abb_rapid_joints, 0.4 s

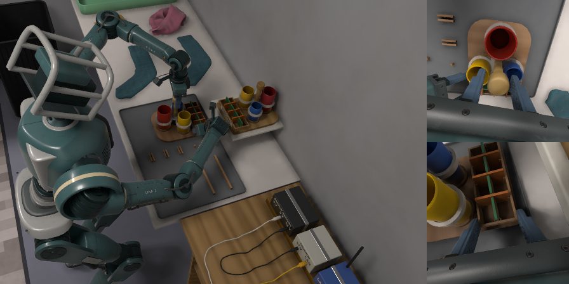R joints 61 -5 -56 49 -107 68 -50, 558 135 38, 2 62 -79, 100 -3 0, 63. L joints 106 47 -105 101 -80 84 -135, 466 216 152, -1 0 -100, 14 99 0, 42. Torso joints 336. Base. Camera 28 -872 1369, 32 54 -78, 92 -38 11
T_ROB_R: MoveAbsJ [61.1,-4.8,-55.8,48.7,-106.7,68.4,-50.3], vmax, fine, tool0;
T_ROB_R: g_MoveTo 62.7;
T_ROB_L: MoveAbsJ [105.7,46.7,-105.5,101.2,-80.0,84.4,-135.4], vmax, fine, tool0;
T_ROB_L: g_MoveTo 41.9;
Set_torso [336.1];
Set_base [0.0,0.0,0.0];

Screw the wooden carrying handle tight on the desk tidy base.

T_ROB_R: MoveAbsJ [61.2,-4.9,-55.9,48.7,-106.7,68.4,-50.3], vmax, fine, tool0;
T_ROB_R: g_MoveTo 56.8;
T_ROB_L: MoveAbsJ [107.8,46.3,-108.2,101.5,-79.1,82.9,-82.3], vmax, fine, tool0;
Set_base [-0.1,0.0,0.0];
